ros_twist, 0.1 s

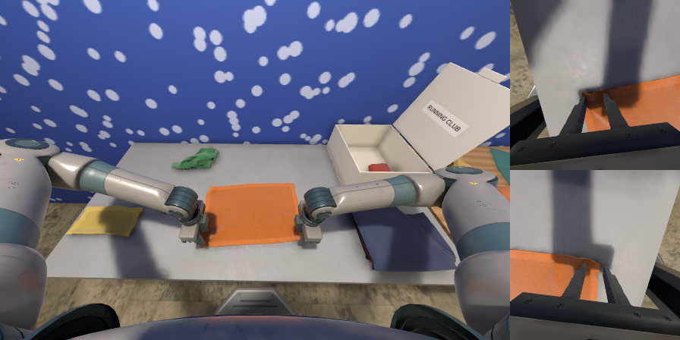R 373 -176 20, 0 0 -100, -100 0 0, 40. L 374 203 20, 0 0 -100, 100 0 0, 40. Base. Head 0 49. Camera 133 0 690, 66 0 -75, 0 -100 0

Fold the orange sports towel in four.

right_twist: {linear: {x: 0.021, y: 0.000, z: 0.099}, angular: {x: 0.00, y: 0.00, z: 0.00}}
right_gripper: {position: 0.040}
left_twist: {linear: {x: 0.024, y: 0.001, z: 0.099}, angular: {x: 0.00, y: 0.00, z: 0.00}}
left_gripper: {position: 0.040}
cmd_vel: {linear: {x: 0.000, y: 0.000}, angular: {z: 0.00}}
head: {pan: 0.00, tilt: 0.00}
